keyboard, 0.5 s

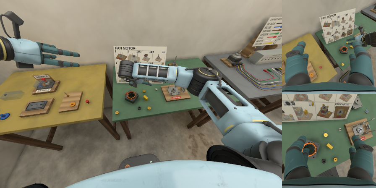R 0 441 436, 28 82 50, 96 -22 -17, 112, tips 19 -64 131, 19 64 131, -19 64 131, -19 -64 131. L -306 203 344, 35 57 74, 90 0 -43, 112, tips 19 66 131, 19 -66 131, -19 -66 131, -19 66 131. Base. Camera 1442, 0 79 61, 100 0 0

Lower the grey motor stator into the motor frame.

R> a55 f48 s12 i4 e12 j7 x1
